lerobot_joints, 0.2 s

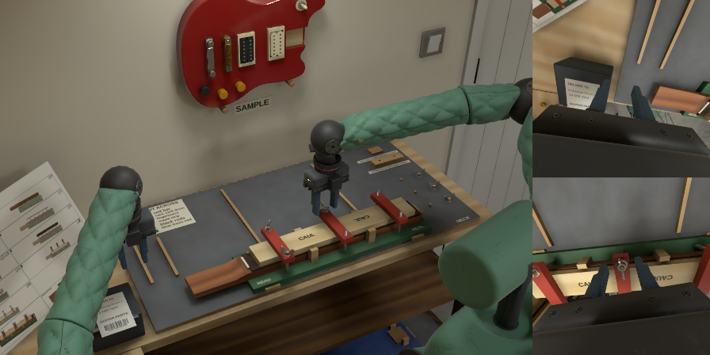R joints 119 29 -106 109 -67 81 67, 680 -3 110, 0 0 -100, 12 -99 0, 46. L joints 107 73 -88 107 100 -105 34, 677 508 133, 0 0 -100, -1 -100 0, 38. Torso joints 485. Base. Camera -478 721 1150, 74 -35 -57, -44 -90 -1
{"right_j1.pos": 119.2, "right_j2.pos": 29.2, "right_j3.pos": -106.0, "right_j4.pos": 108.8, "right_j5.pos": -66.6, "right_j6.pos": 81.0, "right_j7.pos": 67.4, "right_grip.pos": 42, "left_j1.pos": 106.8, "left_j2.pos": 73.3, "left_j3.pos": -88.4, "left_j4.pos": 106.9, "left_j5.pos": 99.7, "left_j6.pos": -105.0, "left_j7.pos": 34.4, "left_grip.pos": 34, "t1.pos": 484.8, "forward.pos": 0.0, "left.pos": 0.0, "turn_left.pos": 0.0}

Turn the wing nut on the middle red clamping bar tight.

{"right_j1.pos": 119.4, "right_j2.pos": 29.1, "right_j3.pos": -105.7, "right_j4.pos": 108.6, "right_j5.pos": -66.3, "right_j6.pos": 81.4, "right_j7.pos": 67.1, "right_grip.pos": 42, "left_j1.pos": 106.7, "left_j2.pos": 73.3, "left_j3.pos": -88.4, "left_j4.pos": 106.9, "left_j5.pos": 99.7, "left_j6.pos": -105.0, "left_j7.pos": 34.4, "left_grip.pos": 34, "t1.pos": 484.8, "forward.pos": -0.1, "left.pos": -0.1, "turn_left.pos": 0.0}
